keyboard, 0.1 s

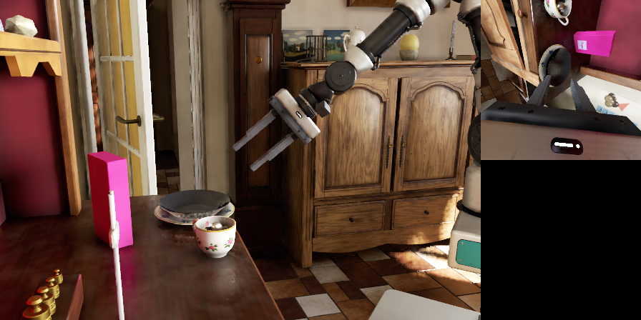R 13 226 971, -77 64 -4, -64 -77 -1, 51. Camera 372, 0 24 97, 100 1 0

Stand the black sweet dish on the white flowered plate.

esc
